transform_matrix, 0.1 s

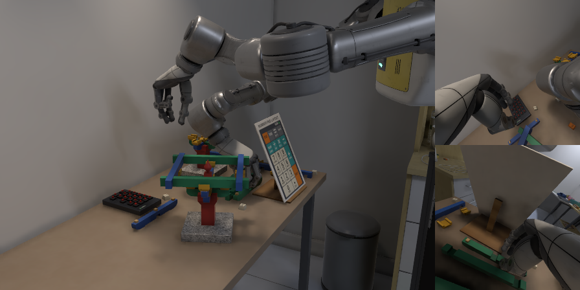R 485 -84 823, -10 -19 -98, -88 47 0, 15, tips 16 35 135, 25 67 136, 7 66 135, -11 44 72. L 675 30 1043, -1 0 -100, -82 57 0, 25, tips 15 -30 134, 26 -71 136, 7 -72 136, -11 -43 71. Base. Camera 540 1076 1288, 2 -96 -29, -100 -2 0
right matrix: -0.462 -0.881 -0.099 0.485 -0.861 0.473 -0.185 -0.084 0.210 0.000 -0.978 0.823; gripper: 0.015; thumb: 0.016 0.035 0.135; index: 0.025 0.067 0.136; middle: 0.007 0.066 0.135; ring: -0.011 0.044 0.072
left matrix: -0.565 -0.825 -0.006 0.675 -0.825 0.565 -0.002 0.030 0.005 0.004 -1.000 1.043; gripper: 0.025; thumb: 0.015 -0.030 0.134; index: 0.026 -0.071 0.136; middle: 0.007 -0.072 0.136; ring: -0.011 -0.043 0.071
base: 0.000 0.000 0.000

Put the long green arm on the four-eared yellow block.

right matrix: -0.463 -0.881 -0.098 0.485 -0.862 0.473 -0.184 -0.083 0.209 -0.001 -0.978 0.814; thumb: 0.016 0.034 0.135; index: 0.026 0.066 0.136; middle: 0.007 0.067 0.136
left matrix: -0.565 -0.825 -0.006 0.675 -0.825 0.565 -0.001 0.030 0.004 0.005 -1.000 1.043; thumb: 0.015 -0.029 0.134; middle: 0.007 -0.072 0.135
